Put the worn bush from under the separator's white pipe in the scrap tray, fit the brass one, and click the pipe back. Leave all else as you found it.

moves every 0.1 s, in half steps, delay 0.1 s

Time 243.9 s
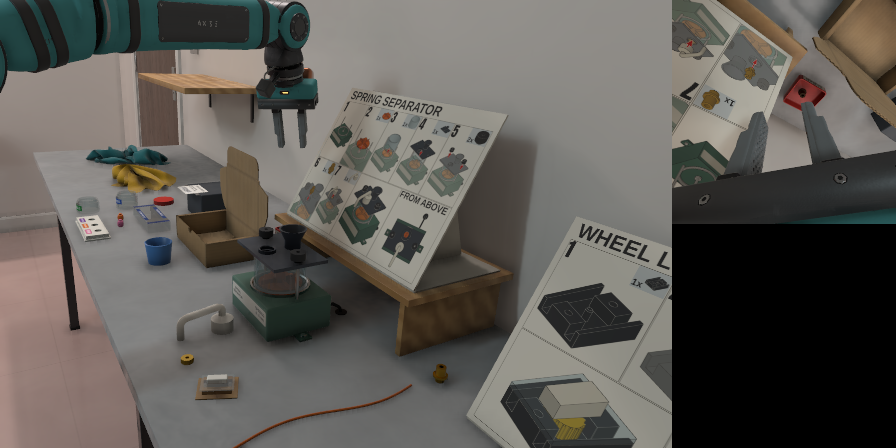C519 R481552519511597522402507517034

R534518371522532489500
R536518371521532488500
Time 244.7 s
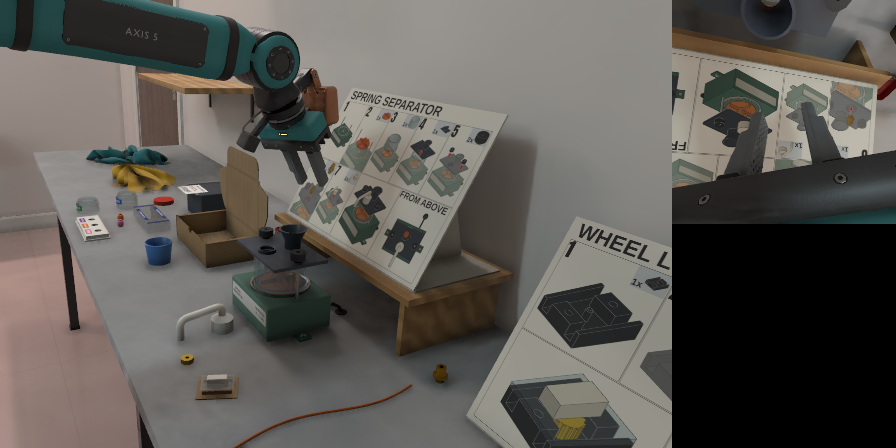C519 R494560476534586537417510555034

R547532377516526491500
R549536378515526490500
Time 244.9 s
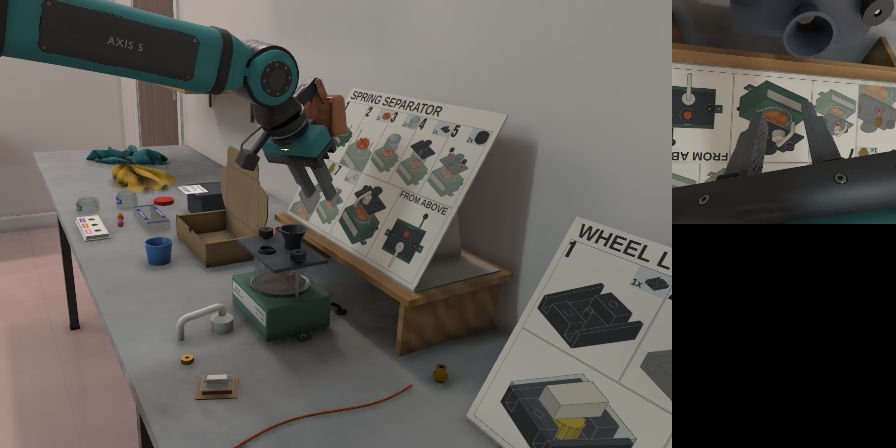C519 R499564462541582539423509563034

R549536379516526491500
R550538380516526491500
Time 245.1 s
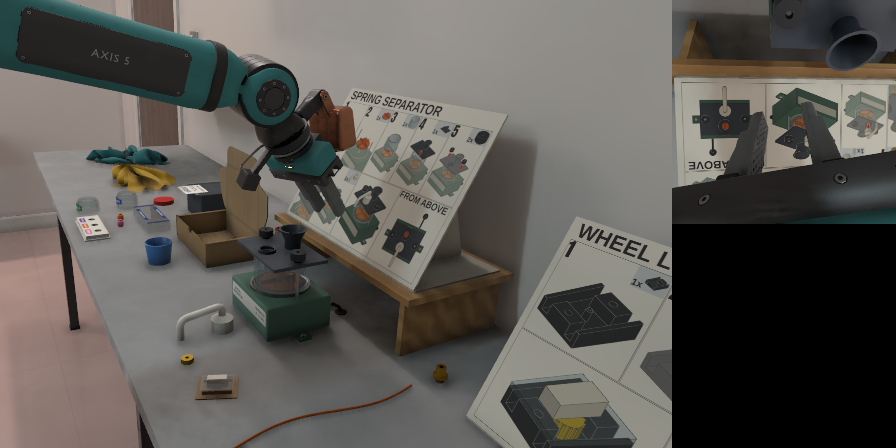C519 R504567452546580539428507569034

R552538382516526490500
R557544387517530491500
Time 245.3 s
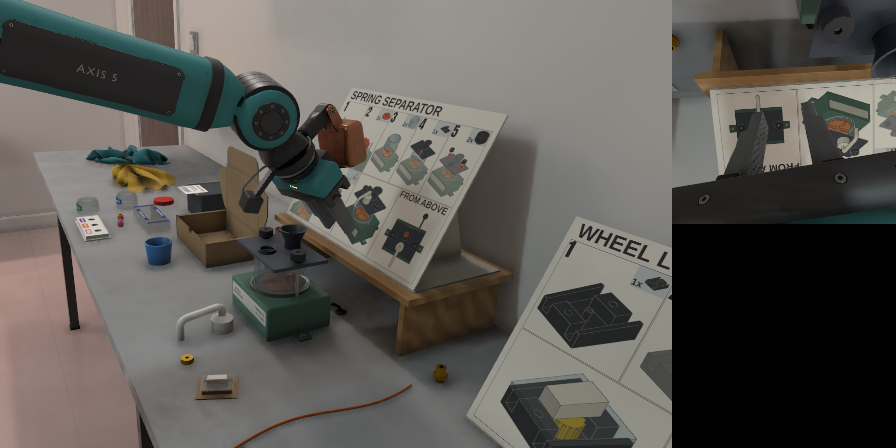C519 R508570442551576540434505575034

R562548393517532489500
R568558406515526491500
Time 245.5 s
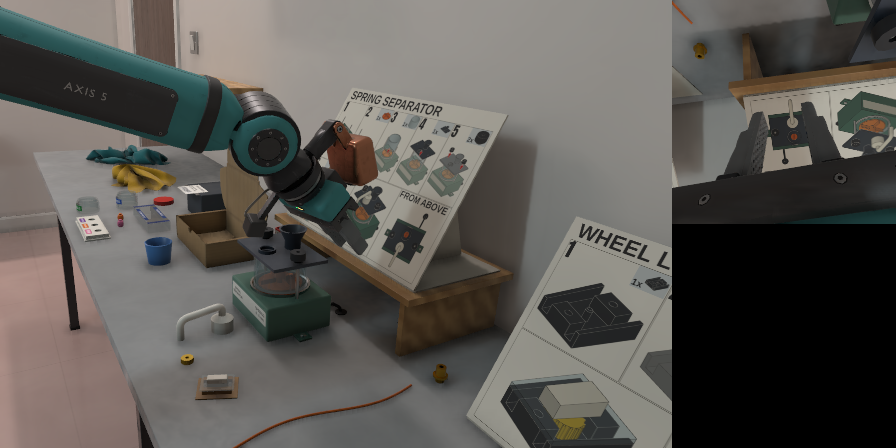C519 R513574432556573539441503581034

R572566418510516492500
R580578434504508498500
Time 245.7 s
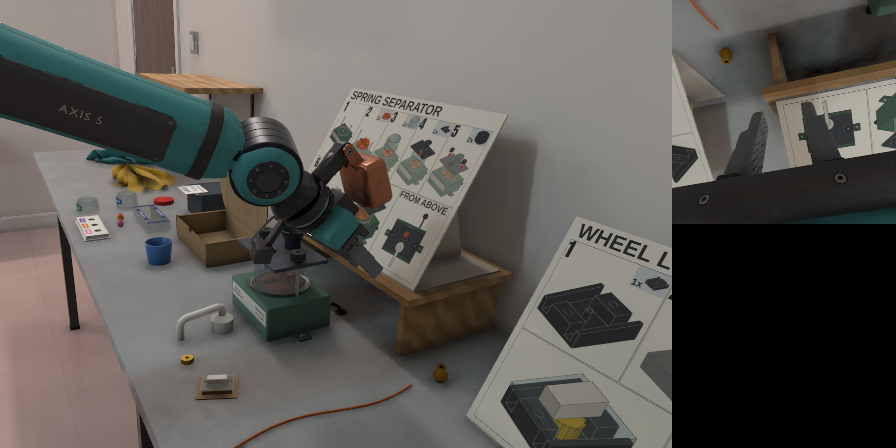C519 R517578426561570538446501584034

R585584449501504498500
R586590465
